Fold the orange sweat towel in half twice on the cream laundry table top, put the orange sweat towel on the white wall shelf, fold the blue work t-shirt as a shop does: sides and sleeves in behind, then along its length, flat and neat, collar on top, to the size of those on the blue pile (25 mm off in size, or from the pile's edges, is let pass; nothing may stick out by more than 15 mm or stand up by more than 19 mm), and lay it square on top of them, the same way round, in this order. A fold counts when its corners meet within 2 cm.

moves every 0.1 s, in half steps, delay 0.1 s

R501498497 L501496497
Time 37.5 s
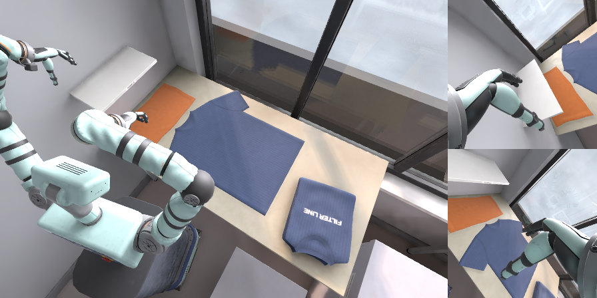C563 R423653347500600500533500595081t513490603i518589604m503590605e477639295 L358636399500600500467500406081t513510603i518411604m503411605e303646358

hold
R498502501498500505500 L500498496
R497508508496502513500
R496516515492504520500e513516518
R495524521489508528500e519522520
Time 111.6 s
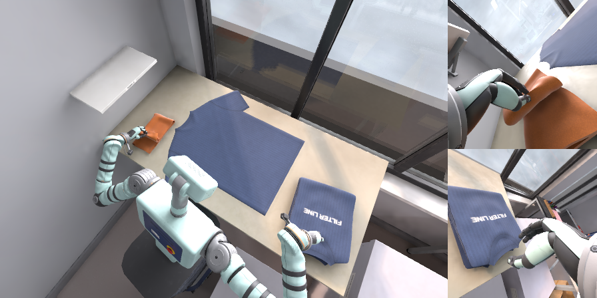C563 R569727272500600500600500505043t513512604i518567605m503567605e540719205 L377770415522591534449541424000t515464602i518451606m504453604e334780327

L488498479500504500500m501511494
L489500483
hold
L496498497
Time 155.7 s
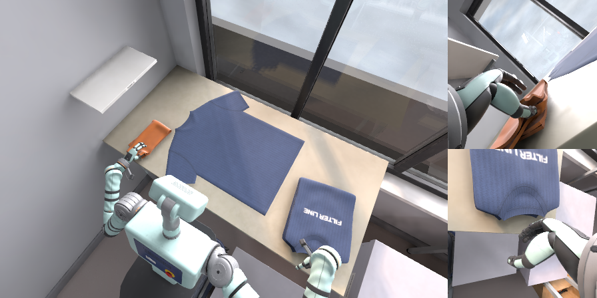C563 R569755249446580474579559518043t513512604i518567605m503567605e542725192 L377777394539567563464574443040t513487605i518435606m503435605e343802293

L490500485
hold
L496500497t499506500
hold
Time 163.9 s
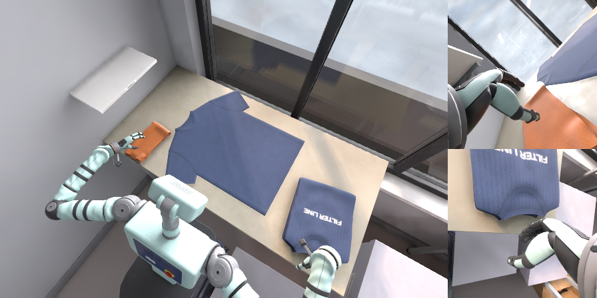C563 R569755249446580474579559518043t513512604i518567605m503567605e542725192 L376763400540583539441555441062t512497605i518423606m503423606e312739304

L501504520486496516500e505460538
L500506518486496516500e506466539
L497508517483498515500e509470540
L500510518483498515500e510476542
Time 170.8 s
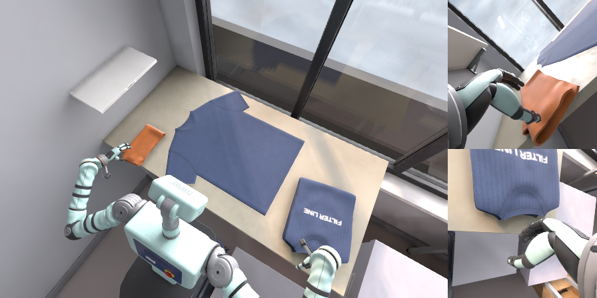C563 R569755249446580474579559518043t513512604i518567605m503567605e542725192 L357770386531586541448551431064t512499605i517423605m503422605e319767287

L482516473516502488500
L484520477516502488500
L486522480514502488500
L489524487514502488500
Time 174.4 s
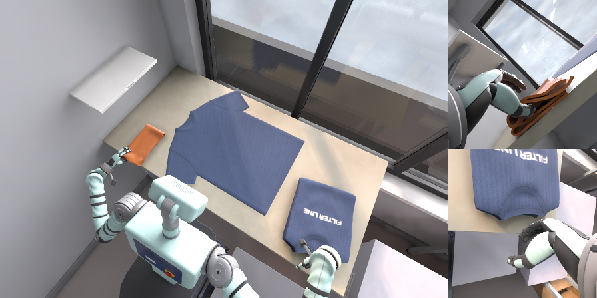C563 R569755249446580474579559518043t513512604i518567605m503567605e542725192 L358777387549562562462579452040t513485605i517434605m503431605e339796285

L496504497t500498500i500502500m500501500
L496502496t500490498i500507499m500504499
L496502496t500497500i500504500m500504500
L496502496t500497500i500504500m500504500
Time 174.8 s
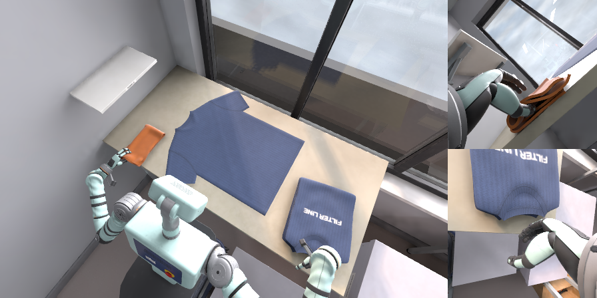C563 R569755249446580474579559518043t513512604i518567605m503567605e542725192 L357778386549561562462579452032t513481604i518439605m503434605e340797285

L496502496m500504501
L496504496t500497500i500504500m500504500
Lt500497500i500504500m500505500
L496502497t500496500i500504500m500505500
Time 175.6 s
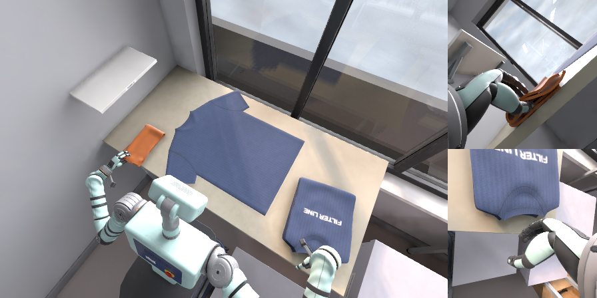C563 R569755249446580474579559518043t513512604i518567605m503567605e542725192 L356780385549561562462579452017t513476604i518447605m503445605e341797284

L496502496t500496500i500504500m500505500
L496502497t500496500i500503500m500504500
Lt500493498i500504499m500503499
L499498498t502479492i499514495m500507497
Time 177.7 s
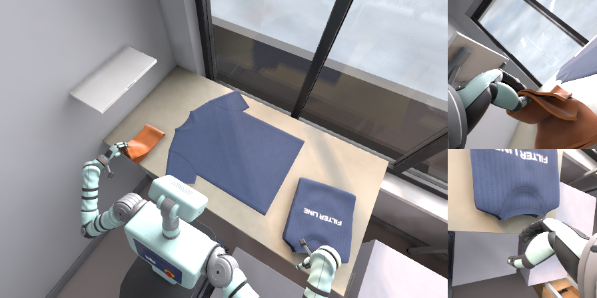C563 R569755249446580474579559518043t513512604i518567605m503567605e542725192 L361760392543568560461574445000t514466603i519454605m507454604e326783291

L527442540496492504500
L531446545495492503500
L533448548495494503500
L531452549496494504500
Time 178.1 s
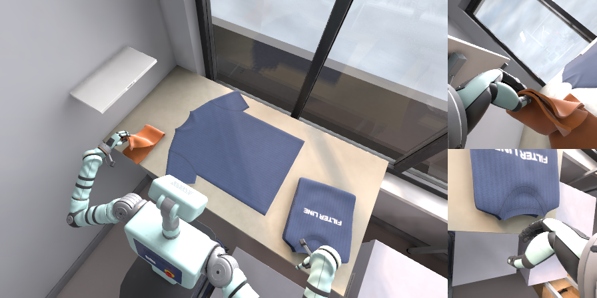C563 R569755249446580474579559518043t513512604i518567605m503567605e542725192 L367748401538572558461570440000t514466603i519454605m507454604e316766302

L531458549496492504500
L532462551496494502500
L532466551496494502500
L532470551497494504500
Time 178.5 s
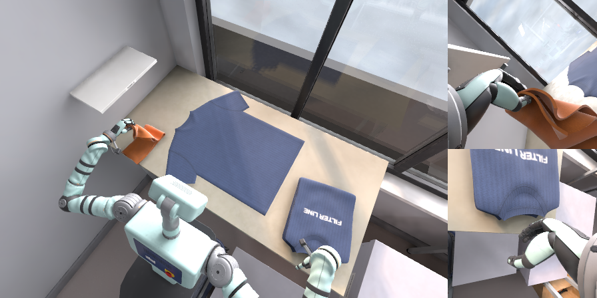C563 R569755249446580474579559518043t513512604i518567605m503567605e542725192 L374739413534575556462566435000t514467603i519454605m507454604e313751317

L532474551497496504500
L529478550498496501500
L529480548498496501500
L527482545497496504500
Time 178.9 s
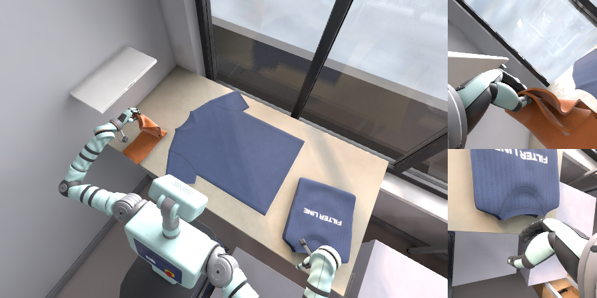C563 R569755249446580474579559518043t513512604i518567605m503567605e542725192 L382734425531577555462563432000t514467603i519454605m507454604e316741331

L521488538499496503500
L504502513m497512494
L484514486504502498500
L475520472504504498500
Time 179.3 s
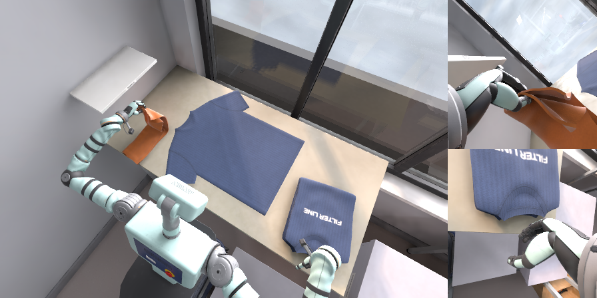C563 R569755249446580474579559518043t513512604i518567605m503567605e542725192 L387733432529579554463562431000t514467603i519454605m507454604e320736339

L475524468504504498500
L475526468504504498500
L475528468503506496500
L474530466503506496500
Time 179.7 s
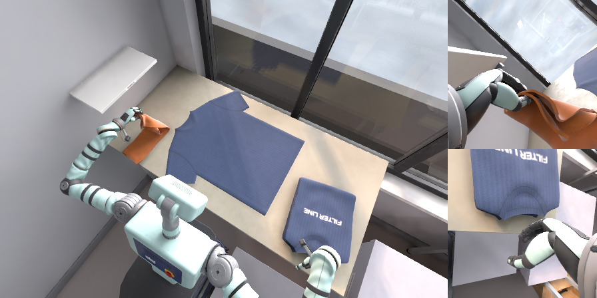C563 R569755249446580474579559518043t513512604i518567605m503567605e542725192 L381738426532576556462564434000t514467603i519454605m507454604e316743331

L471530465504506498500
L471532465504506498500
L472534462503506496500
L472534462504506496500
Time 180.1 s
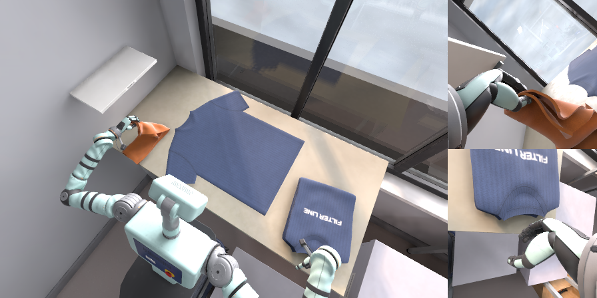C563 R569755249446580474579559518043t513512604i518567605m503567605e542725192 L376746418536574557460567438000t514467603i519454605m507454604e314752320

L471534465505508497500
L471534465504508498500
L473536464503506496500
L473536464503506496500
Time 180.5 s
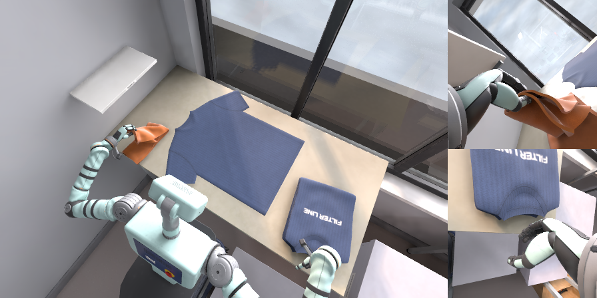C563 R569755249446580474579559518043t513512604i518567605m503567605e542725192 L370754411541571557459570442000t514467603i519454605m507454604e315764309

L474536466503506496500
L472536467504506498500
L473534469504506498500
L476534470503506496500
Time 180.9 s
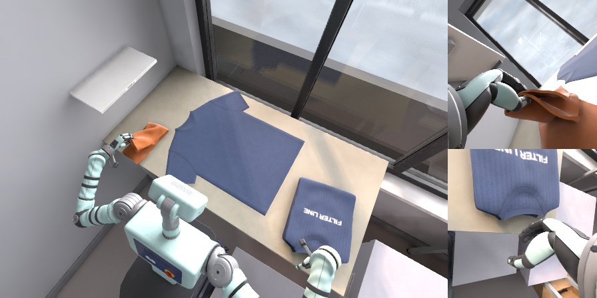C563 R569755249446580474579559518043t513512604i518567605m503567605e542725192 L364762403545568558458573446000t514467603i519454605m507454604e321777300

L479532470503506496500
L479532470501506497500
L478530473501506497500
L479528475504504498500
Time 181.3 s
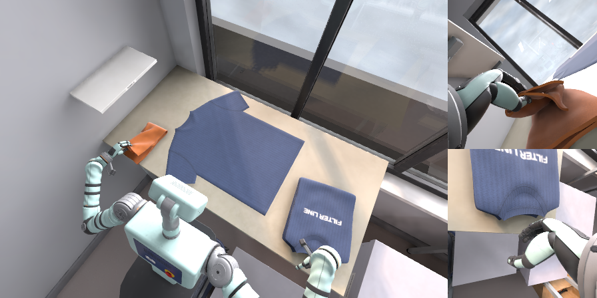C563 R569755249446580474579559518043t513512604i518567605m503567605e542725192 L359770397549566557458575450000t514466603i519454605m507454604e327786294

L482524478502504499500
L489514487
L496502496
hold
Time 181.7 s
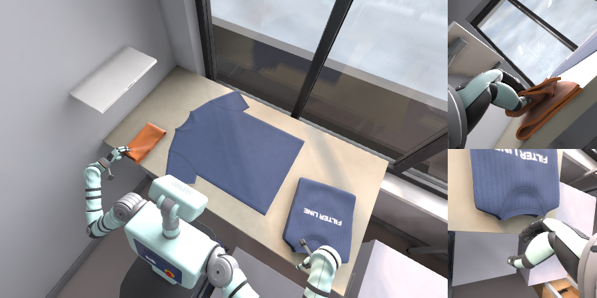C563 R569755249446580474579559518043t513512604i518567605m503567605e542725192 L356776392551564557457577452000t515466603i519454605m507454604e331790290

hold
hold
L501486502501500502500
L504474504504498504500
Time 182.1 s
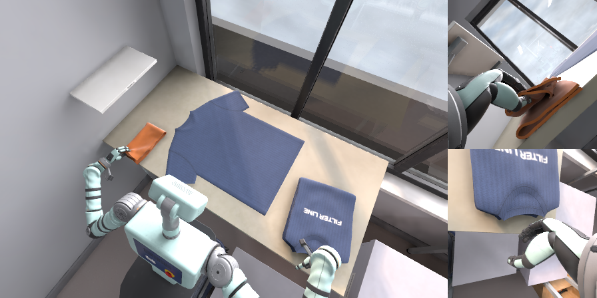C563 R569755249446580474579559518043t513512604i518567605m503567605e542725192 L356775392551565557457576452000t515466603i519454605m507454604e331789290

L506468504505498506500
L506466504505498506500
L506468504505498506500
L510472502505498506500
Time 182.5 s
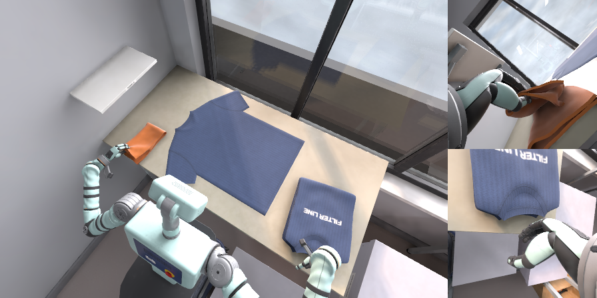C563 R569755249446580474579559518043t513512604i518567605m503567605e542725192 L358769394547565560454576454000t515466603i519454605m507454604e328787292

L510476502505498506500
L512478501506498508500
L513482498509496509500
L513484496509496509500
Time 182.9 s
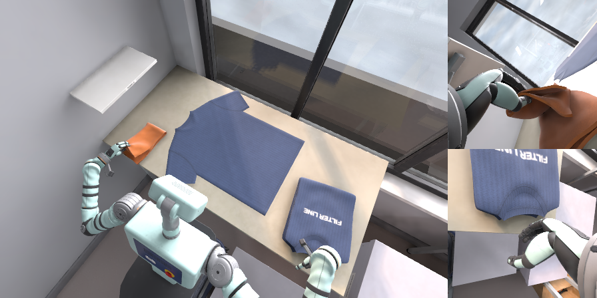C563 R569755249446580474579559518043t513512604i518567605m503567605e542725192 L360764394542565564450575456000t515466603i519454605m507454604e326784293

L513486496506498508500
L515488495504498507500
L515492495505498506500
L513494494505498506500
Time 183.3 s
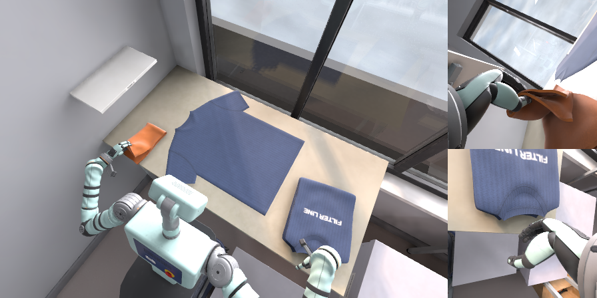C563 R569755249446580474579559518043t513512604i518567605m503567605e542725192 L363762394536565567446573458000t515466603i519454605m507454604e326783292

hold
hold
L499498498
hold
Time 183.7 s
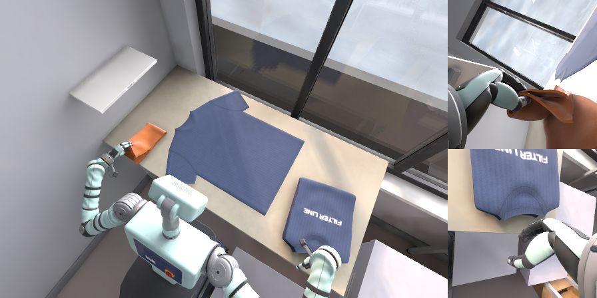C563 R569755249446580474579559518043t513512604i518567605m503567605e542725192 L365762393534564569445573459000t515466603i519454605m507454604e326783292

hold
hold
L505492497501502502500
L511488495499506503500
L513488491498506501500
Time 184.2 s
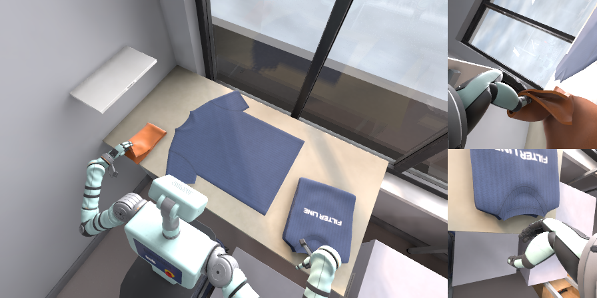C563 R569755249446580474579559518043t513512604i518567605m503567605e542725192 L366761393535564568444573460000t515466603i519454605m507454604e326783292

L513490491498506501500
L515492490498506501500
L516494488500506500500
L519496484500504500500
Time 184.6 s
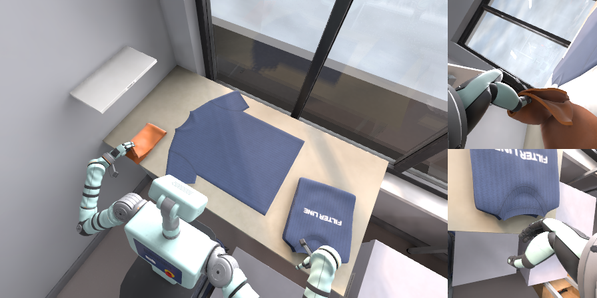C563 R569755249446580474579559518043t513512604i518567605m503567605e542725192 L369759391537566566442571461000t515466603i519454605m507455604e324781293

L521500483
L520502481
L516502483
L506506486
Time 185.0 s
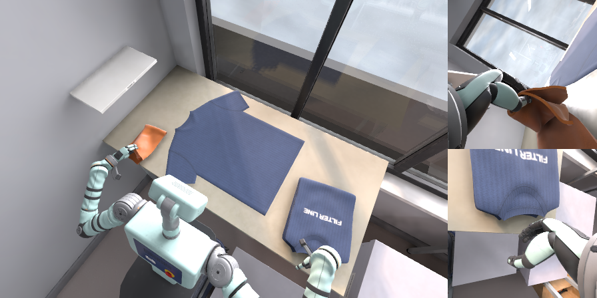C563 R569755249446580474579559518043t513512604i518567605m503567605e542725192 L374760388538566565441571462000t515466603i519454605m507455604e324781290

L497512490
L493518490
L493522490
L488518495498500496500
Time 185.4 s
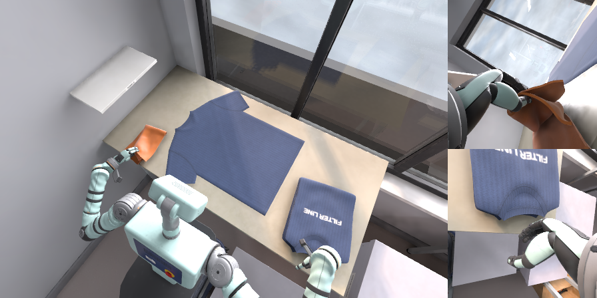C563 R569755249446580474579559518043t513512604i518567605m503567605e542725192 L374764385538566565441571462000t515466603i519454605m507455604e327783287

L481514498495500494500
L477512503495500494500
L472510507496500493500
L470508508496500493500
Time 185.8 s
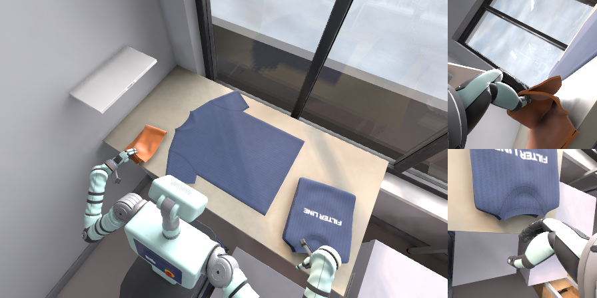C563 R569755249446580474579559518043t513512604i518567605m503567605e542725192 L370767386541566563444573460000t515466603i519454605m507454604e329786285

L472510507495500494500
L475510508496500496500
L477512507497500495500
L479514506497500495500
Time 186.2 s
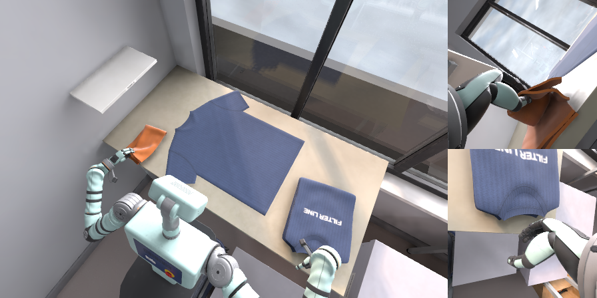C563 R569755249446580474579559518043t513512604i518567605m503567605e542725192 L364770388544566561448574458000t515466603i519454605m507454604e330787286

L479514504496500496500
L480512505496498496500
L480512505497498495500
L482514504497500495500
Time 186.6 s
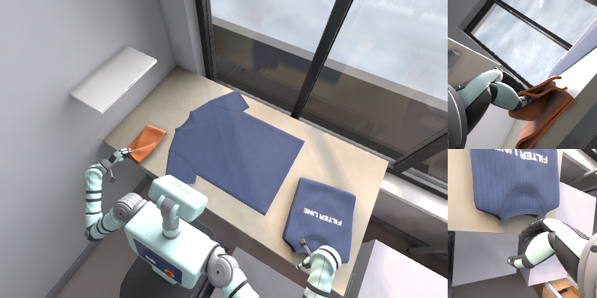C563 R569755249446580474579559518043t513512604i518567605m503567605e542725192 L360773389546566560451575456000t515466603i519454605m507454604e331788287

L484512504497500495500
L484512504496500496500
L484512504496500496500
L487510504497500495500
